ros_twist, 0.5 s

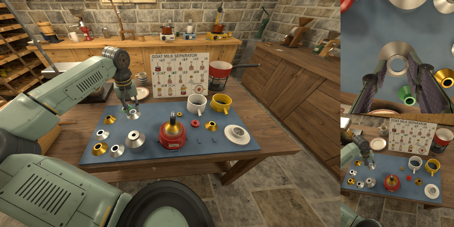R 670 147 138, 0 1 -100, -27 96 1, 33. Base. Head -5 45. Camera 237 -7 529, 70 -6 -71, -9 -100 0

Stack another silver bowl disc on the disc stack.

twist: {linear: {x: -0.076, y: -0.144, z: 0.168}, angular: {x: 0.00, y: 0.00, z: 0.00}}
gripper: {position: 0.001}
cmd_vel: {linear: {x: 0.000, y: 0.000}, angular: {z: 0.000}}
head: {pan: 0.00, tilt: 0.00}
